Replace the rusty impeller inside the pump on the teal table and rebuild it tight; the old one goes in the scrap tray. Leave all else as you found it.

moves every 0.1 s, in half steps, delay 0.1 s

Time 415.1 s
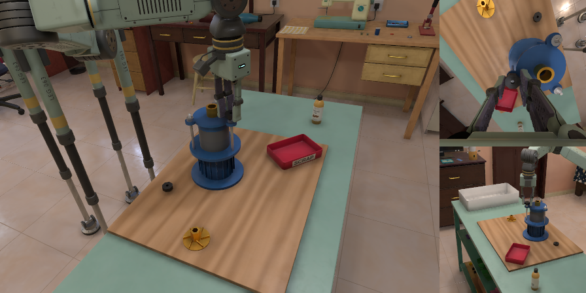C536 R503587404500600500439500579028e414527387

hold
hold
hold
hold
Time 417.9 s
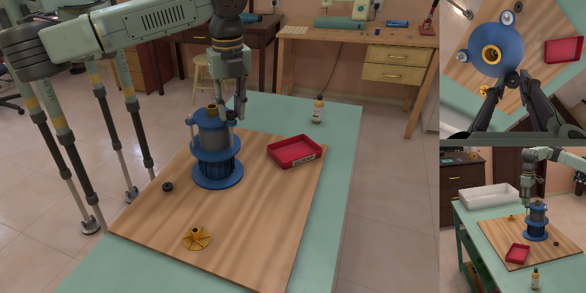C536 R503587404501600500589500547027e416541384

R500498500500380502500e502490502
R500498500500384502500
R500498500500392502500
R500498500500430502500
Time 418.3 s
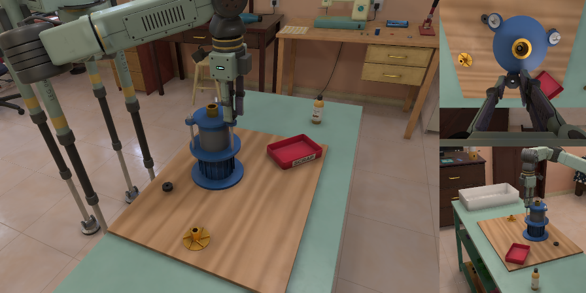C536 R503587404501600500524500597027e416542383

R500498500500474502500
hold
hold
R500498500500500500510
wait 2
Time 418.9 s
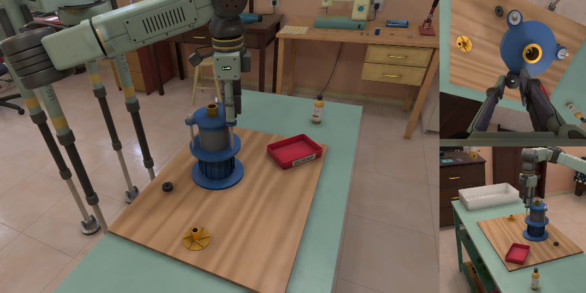C536 R503587404501600500513500599027e416543383

hold
hold
hold
hold
hold
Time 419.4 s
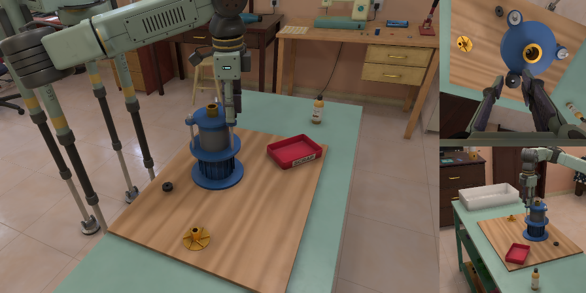C536 R503587404501600500513500599037e416543383

R500502500500508502500
R500502500500546502500
R500500500500590500500
R500500500500614500500
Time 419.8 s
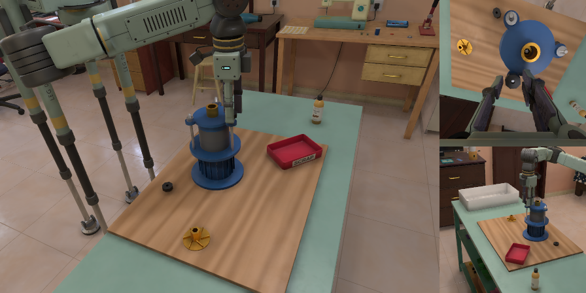C536 R503587404500600500525500597037e417542383

R498500500500618500500
R500500500500616500500
R500500500500616500500
R500500500500616500500
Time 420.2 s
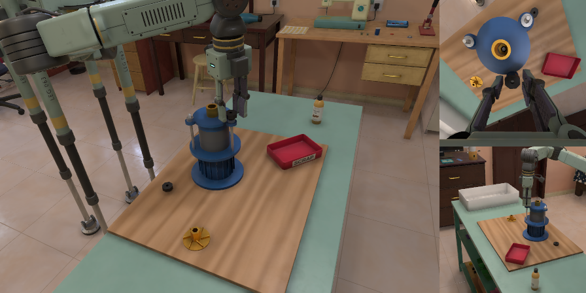C536 R503587404500600500593500537037e415535385

R498500500500618500500e492462511
R500500500500618500500
R500498500500614500500e497490504
R500498500500616498500e498500500
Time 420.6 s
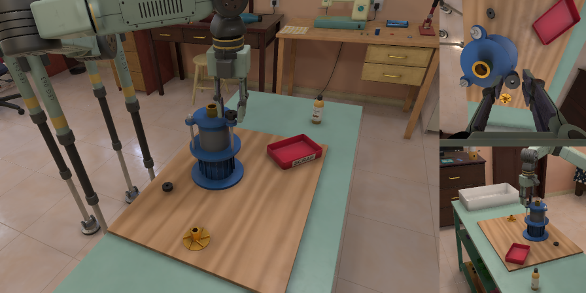C536 R503587404500600500589500455037e414529387

R500500500500616500500e498494502
R500500500498618500500e500500500
R502500500500618500500
R500502500500618500500e501510496
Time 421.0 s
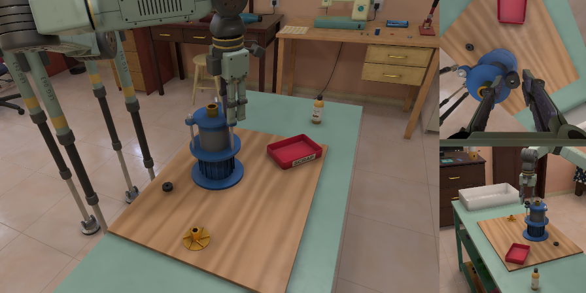C536 R503587404500600500526500403037e414529387

R500500500500616500500
R500500500500616500500e500500500
R500498500500618500500e500506498
R500500500500618500500
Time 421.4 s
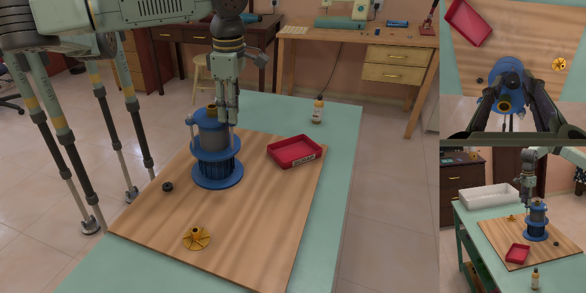C536 R503587404500600500444500417037e414530387

R500500500500616500500e500500500
R500500500500616500500e500500500
R500502500500614500500e502506498
R500500500500618500500e502502500
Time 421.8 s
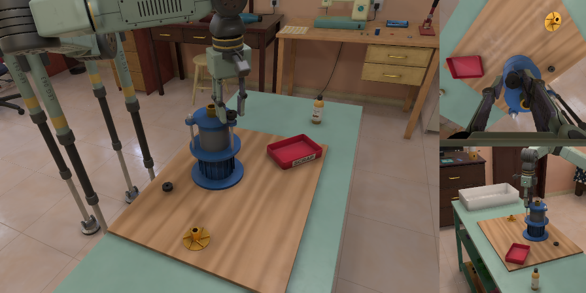C536 R503587404500600500401500486037e414530387

R500500500500616500500
R500500500500620500500e499478508
R500498500500610500463e502498500
R500500500500568500500
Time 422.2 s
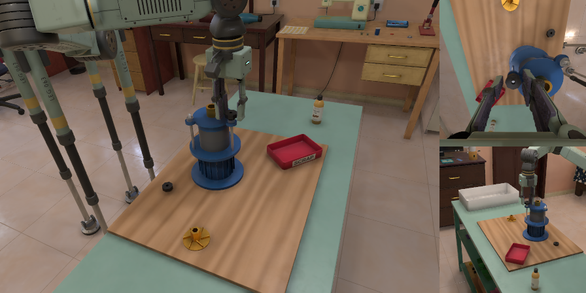C536 R503587404500600500418500557037e414527387

R500502500500526500500
R500500500
hold
hold
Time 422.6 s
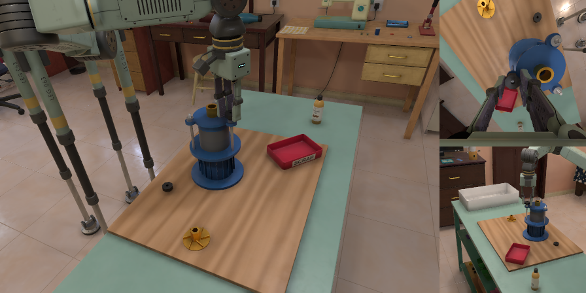C536 R503587404500600500439500579028e414528387

hold
hold
hold
hold
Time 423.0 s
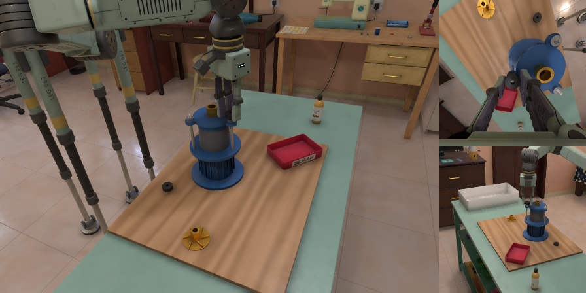C536 R503587404500600500439500579027e414528387

R500500498500452500500e503520492
R502500498500406500500
R502498498500386500500
R502498498500380500500
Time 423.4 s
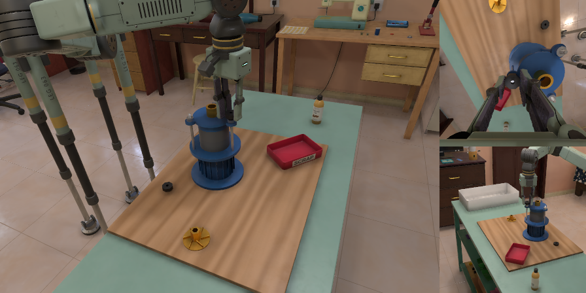C536 R503587404500600500418500557027e414531386

R502498498500380500500
R502498498500382500500e507532493
R502498498500382500500
R502498498500384500500
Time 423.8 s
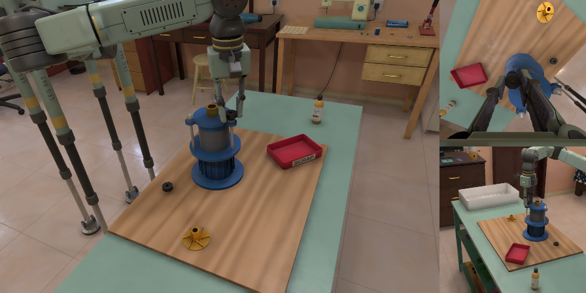C536 R503587404500600500403500475027e415538384

R502498498500382500500e505514497
R502498498500380500500e500496500
R502498498500382500500
R502498498500384500500e502502500
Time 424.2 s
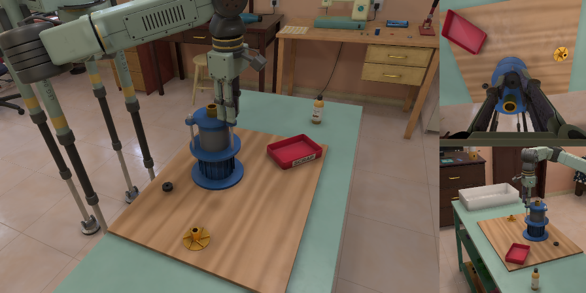C536 R502587404500600500455500411027e416541384

R502498498500382500500e500492502
R502498498500380500500
R502498498500380500500
R502498500500380500500e500492502
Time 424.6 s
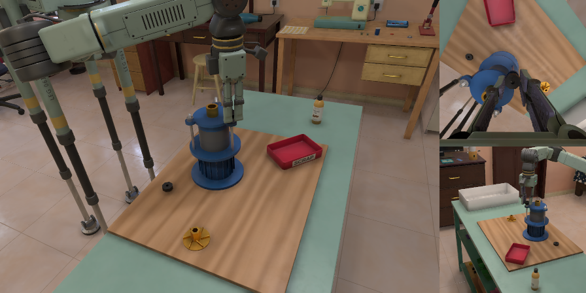C536 R502587404500600500536500407027e416541384

R502498500500382500500
R502498500500384500500
R502498500500382500500e500492502
R502498500500380500500e499484504
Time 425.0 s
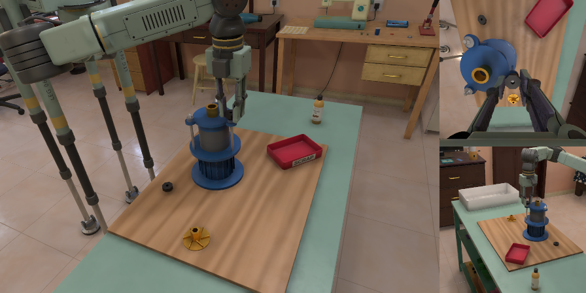C536 R503587404500600500597500475027e416541384

R502498500500384500500
R502498500500382500500e504508499
R502498500500380500500e500490502
R502498500500384500500
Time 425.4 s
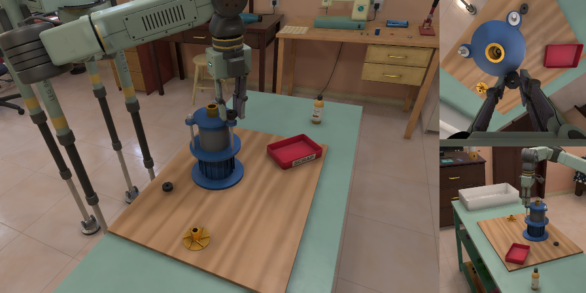C536 R503587404500600500588500548027e416541384

R502498500500382500500
R502498500500392500500
R502498500500430500500
hold
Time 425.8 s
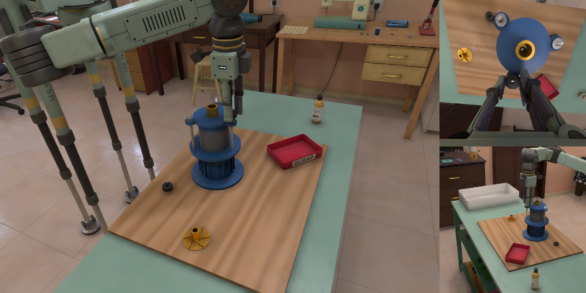C536 R503587404500600500518500598027e416544383

hold
R500498500500500500500
hold
R502498500500500500510
hold
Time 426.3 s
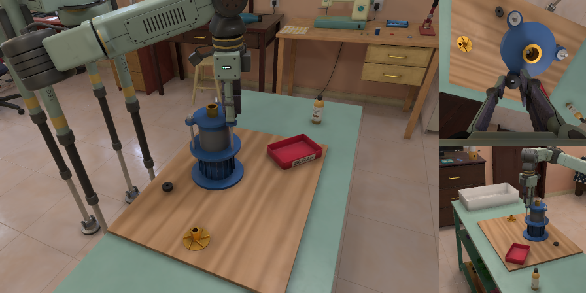C536 R503587404500600500513500599027e417544383

R500498500
hold
R500500500500508500500
R500500500500544500500
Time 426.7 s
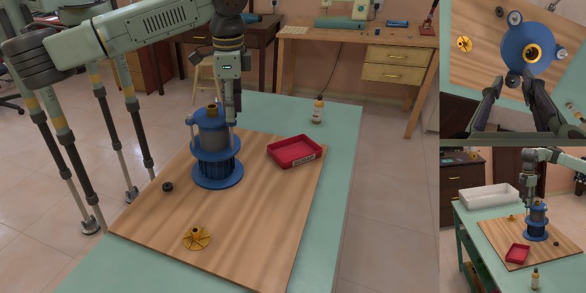C536 R503587404500600500513500599037e417544383

R500500500500584500500
R500500500500604500500
R500500500500610500500
R498500498500608500500
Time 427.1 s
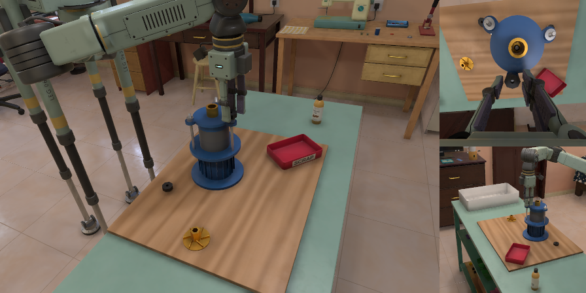C536 R503587404500600500566500575037e416539384

R500500498500610500500
R500500500500608500500
R500500500500608500500
R500500500500606500500
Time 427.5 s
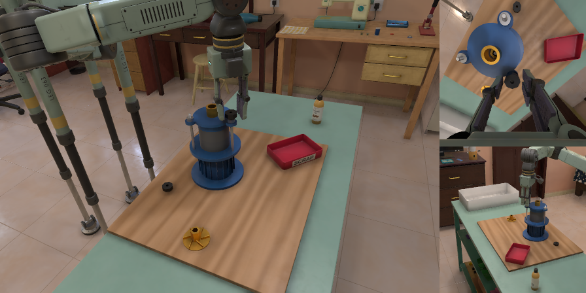C536 R503587404500600500600500506037e415534385

R500500500500608500500
R500500500500608500500e495482505
R500500500500608498500e498496502
R500500500500608498500
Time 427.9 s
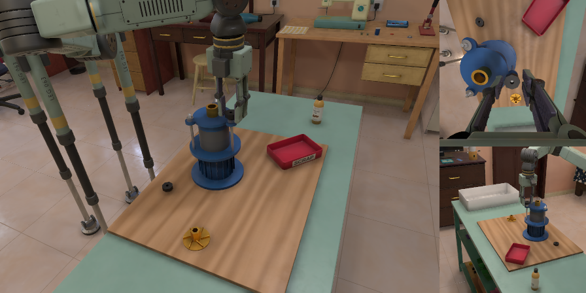C536 R503587404500600500581500441037e414530387

R500500500500608500500e500504498
R500498500500610500500
R500500500500600500500e500494502
R500500500500564500500
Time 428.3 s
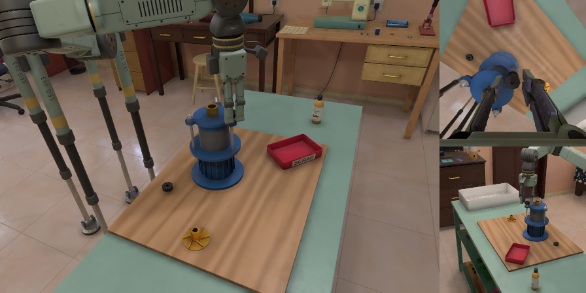C536 R503587404500600500506500400037e414529387

R500500500500524500500
R500500500
R500500500500500500463
hold
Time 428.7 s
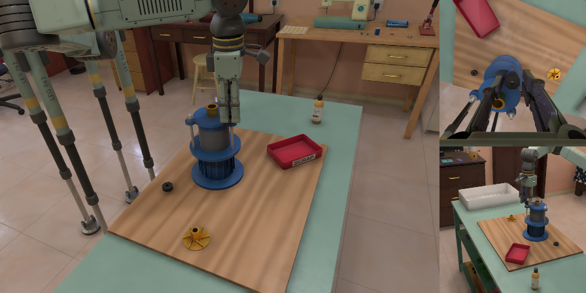C536 R503587404500600500487500401037e414529387

hold
hold
hold
hold
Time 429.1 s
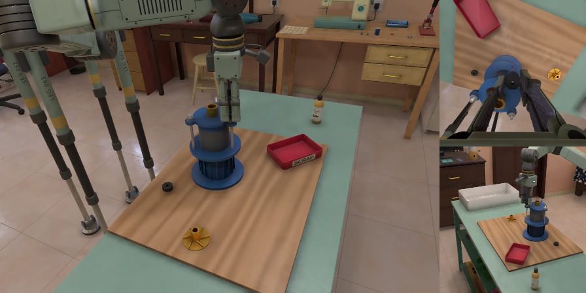C536 R503587404500600500487500401028e414529387

hold
hold
hold
hold
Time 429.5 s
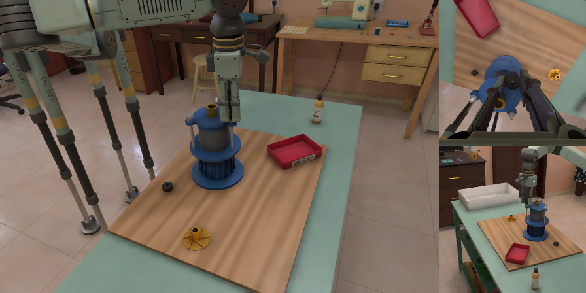C536 R503587404500600500487500401027e414529387

R500500500500454500500
R500500502500410500500
R500498502500390500500
R500498502500386500500
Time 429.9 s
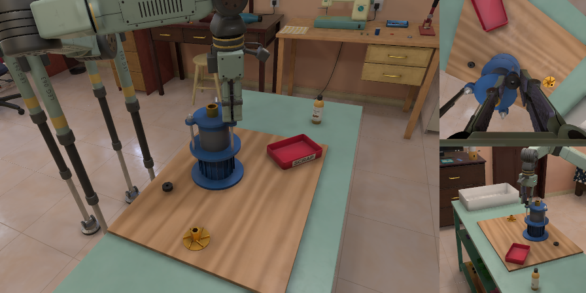C536 R503587404500600500527500404027e415533386

R500496502500386500500
R498494502500386500500
R498494502500386500500
R498492502500394500500
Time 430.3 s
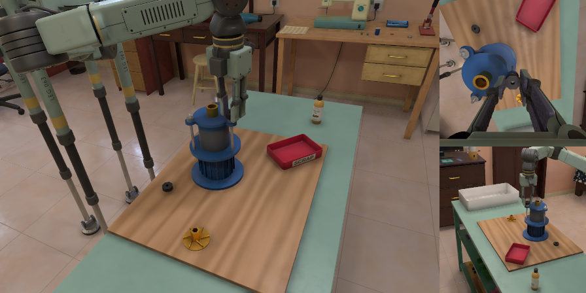C536 R503587404500600500589500454027e416539384

R498492500500430500500
hold
hold
R500492500500500500500
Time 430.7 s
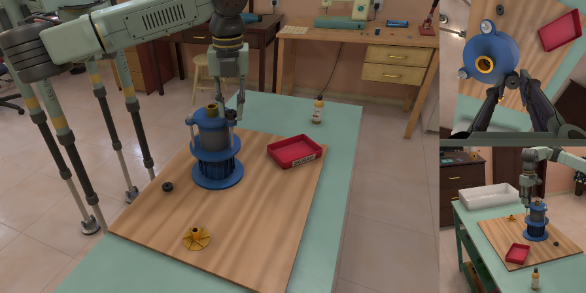C536 R503587404500600500600500493027e416541384

hold
R500492502500494500500
R500492502500462500500
R498492502500428500500e497484504
R498492500500410500500e495482503
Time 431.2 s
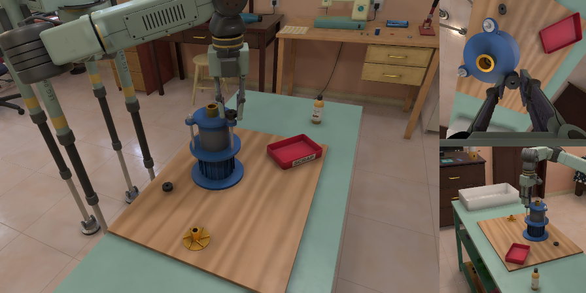C536 R503587404500600500600500504027e416541383

R498492500500406500500
R498492500500404500500
R498492500500404500500e500492502
R498500500500406502500e497484504
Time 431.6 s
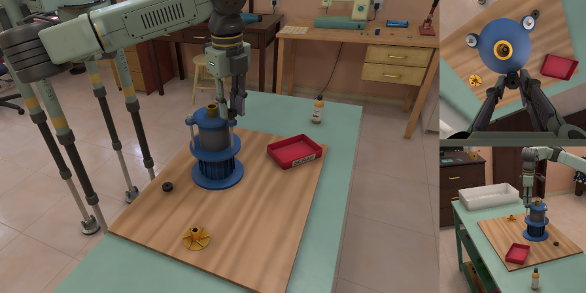C536 R502585404501600500570500572027e415540384

R498502500500414500500
R500502500500444500500
hold
hold
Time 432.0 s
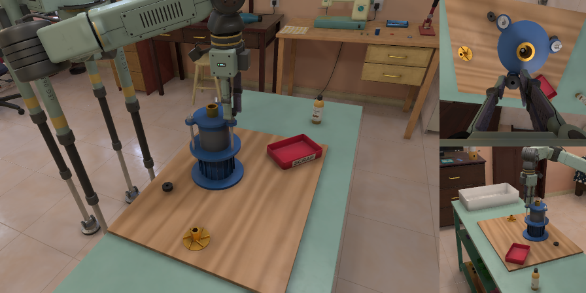C536 R502585404500600500527500596027e416540384

R500500500500500500500
hold
R500498500
R500482500
R499466496500504500500
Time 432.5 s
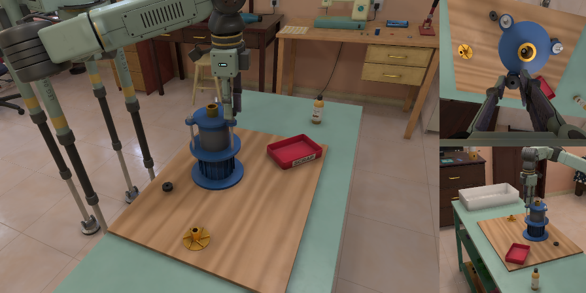C536 R502584404500600500526500596027e416540384

R497460479500522500500
R495468457500544500500
R491490434500566500500
R489514421500582500500
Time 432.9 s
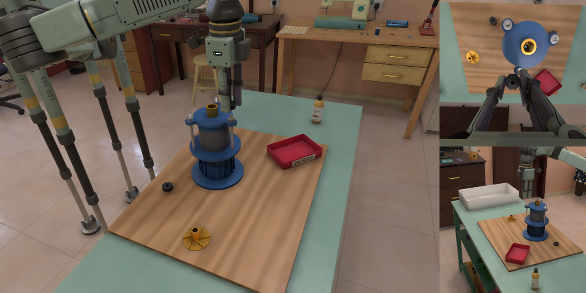C536 R501578396500600500553500585027e413536385

R490542423500592500500
R492562438500598500500
R495576455498602500500
R496580465498604500500
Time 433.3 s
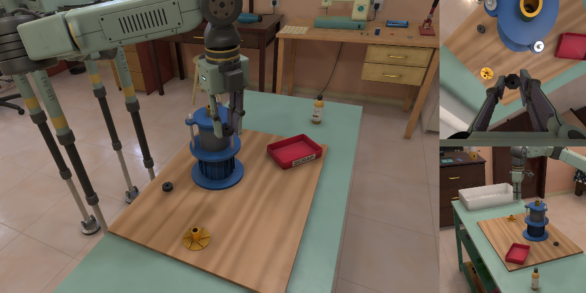C536 R500588384500600501592500539027e410538384

R496580475498604500500
R497586479500606500500
R498590488500606500500
R500594490498604500500
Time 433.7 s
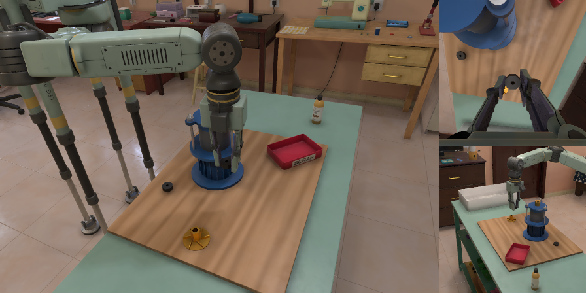C536 R499608378499600500590501457027e409544382

R499600494498602498500
R499606494500596498500
R499598496500570498500
R500578500500538500500
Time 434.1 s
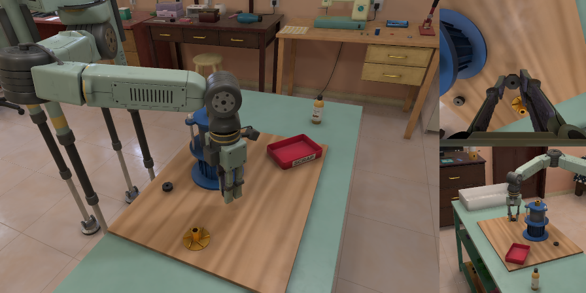C536 R499629377500600501546500411027e410552381

R500554502498516500500
R500532500
R500512500
R500504500500500500500
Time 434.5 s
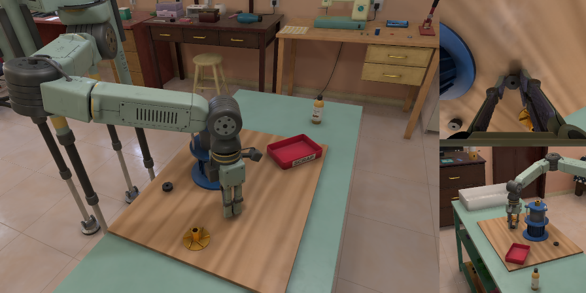C536 R499637377500600500539500408027e411556381

hold
hold
R500504500500500500510
hold
hold
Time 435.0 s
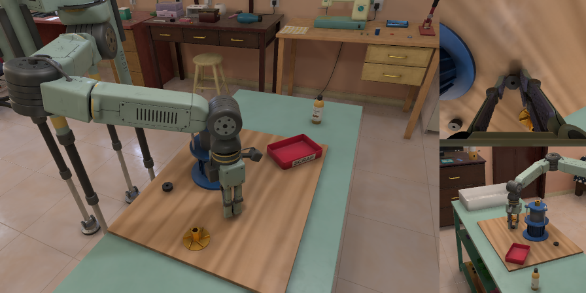C536 R499637377500600500539500408029e411556381

hold
hold
hold
R500492500
R500478500
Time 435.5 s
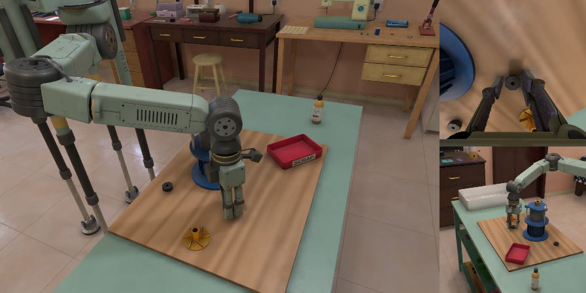C536 R499637377500600500539500408037e411556381

R500454500
R500424500
R499398504500500500505
R499378508500502500500
